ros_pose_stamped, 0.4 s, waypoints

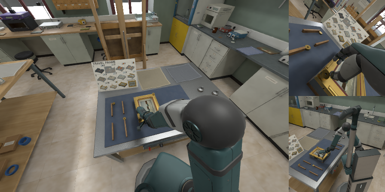R 268 452 104, 9 19 -98, 44 87 21, 32, tips 12 27 123, 24 74 126, 6 74 126. Base. Head 36 51. Camera 2 218 776, 51 37 -78, 59 -81 0
pose: {position: {x: 0.2680, y: 0.4519, z: 0.1042}, orientation: {x: 0.229, y: 0.967, z: 0.105, w: 0.023}}
gripper: {position: 0.0318}
thumb: {thumb_x: 0.0122, thumb_y: 0.0272, thumb_z: 0.1231}
index: {index_x: 0.0235, index_y: 0.0742, index_z: 0.1256}
middle: {middle_x: 0.0059, middle_y: 0.0740, middle_z: 0.1255}
base: {forward: 0.0000, left: 0.0000, turn_left: 0.000}
head: {pan: 0.627, tilt: 0.891}

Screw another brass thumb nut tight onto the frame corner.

pose: {position: {x: 0.2462, y: 0.4503, z: 0.1037}, orientation: {x: 0.210, y: 0.972, z: 0.104, w: 0.020}}
gripper: {position: 0.0459}
thumb: {thumb_x: 0.0150, thumb_y: 0.0127, thumb_z: 0.1252}
index: {index_x: 0.0235, index_y: 0.0741, index_z: 0.1256}
middle: {middle_x: 0.0059, middle_y: 0.0739, middle_z: 0.1256}
head: {pan: 0.629, tilt: 0.891}
